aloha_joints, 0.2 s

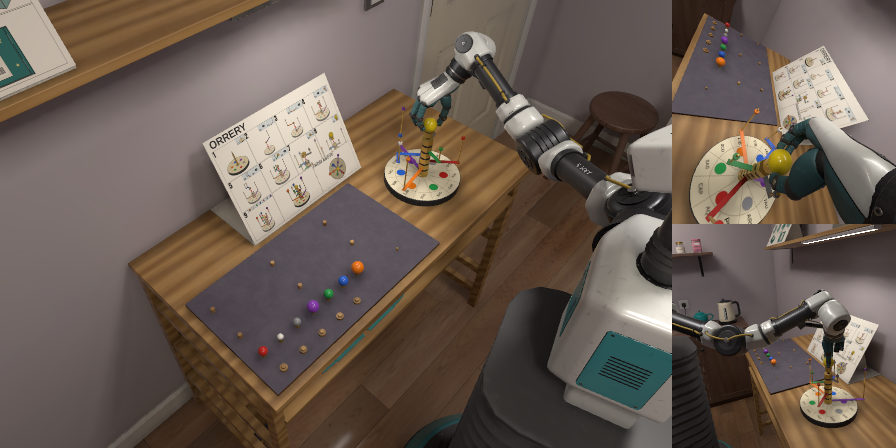R joints 56 48 53 64 -99 -62, 514 -555 1006, 0 0 -100, 73 68 0, 33, tips 16 21 124, 24 70 125, 6 70 125, -10 43 56, -22 41 51. Torso joints 353. Base. Camera 185 590 1902, 32 -59 -75, -88 -48 0
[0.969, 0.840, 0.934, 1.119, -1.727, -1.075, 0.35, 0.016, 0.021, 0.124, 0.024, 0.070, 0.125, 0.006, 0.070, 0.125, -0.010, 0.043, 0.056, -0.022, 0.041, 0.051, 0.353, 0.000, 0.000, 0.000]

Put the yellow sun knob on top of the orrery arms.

[0.956, 0.841, 0.938, 1.125, -1.719, -1.076, 0.20, 0.016, 0.038, 0.120, 0.023, 0.061, 0.123, 0.006, 0.061, 0.122, -0.010, 0.043, 0.056, -0.021, 0.041, 0.051, 0.353, 0.000, 0.000, 0.000]
